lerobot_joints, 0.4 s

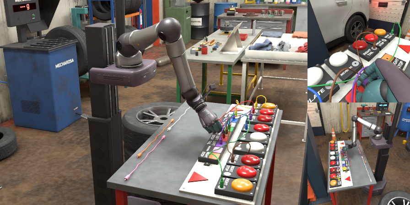R joints 33 72 28 114 21 -60 21, 556 -72 74, 56 26 -79, 43 -90 0, 0, tips 15 37 122, 16 57 123, 7 44 70, -10 40 62, -21 39 56. Torso joints 878. Base. Camera 877 -1640 764, -37 87 -33, 92 38 -2
{"j1.pos": 33.3, "j2.pos": 72.2, "j3.pos": 28.5, "j4.pos": 114.1, "j5.pos": 20.5, "j6.pos": -60.4, "j7.pos": 21.1, "grip.pos": 0, "thumb_x.pos": 15.4, "thumb_y.pos": 37.0, "thumb_z.pos": 122.5, "index_x.pos": 16.3, "index_y.pos": 56.7, "index_z.pos": 123.3, "middle_x.pos": 6.8, "middle_y.pos": 43.6, "middle_z.pos": 70.1, "ring_x.pos": -9.7, "ring_y.pos": 40.2, "ring_z.pos": 61.6, "little_x.pos": -20.8, "little_y.pos": 39.3, "little_z.pos": 55.7, "t1.pos": 877.9, "forward.pos": 0.0, "left.pos": 0.0, "turn_left.pos": 0.0}

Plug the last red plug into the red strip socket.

{"j1.pos": 33.5, "j2.pos": 71.9, "j3.pos": 28.4, "j4.pos": 114.1, "j5.pos": 20.5, "j6.pos": -60.0, "j7.pos": 21.0, "grip.pos": 6, "thumb_x.pos": 15.5, "thumb_y.pos": 32.3, "thumb_z.pos": 123.8, "index_x.pos": 15.0, "index_y.pos": 62.2, "index_z.pos": 124.9, "middle_x.pos": 5.9, "middle_y.pos": 43.7, "middle_z.pos": 71.3, "ring_x.pos": -9.7, "ring_y.pos": 40.7, "ring_z.pos": 63.2, "little_x.pos": -20.8, "little_y.pos": 39.2, "little_z.pos": 57.5, "t1.pos": 877.9, "forward.pos": -0.2, "left.pos": 0.1, "turn_left.pos": 0.0}
